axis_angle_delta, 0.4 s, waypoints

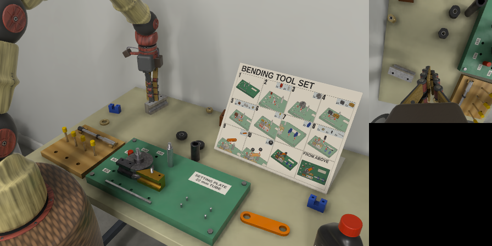R 616 289 131, 0 0 -100, -82 -57 0, 0. Base. Camera -3 -655 754, 53 65 -55, 76 -65 -3

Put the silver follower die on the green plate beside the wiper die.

position: 1.2 1.5 0.4; rotation: -0.01 0.01 -1.00 4.3; gripper: 4.0
base: 0.0 0.0 0.0
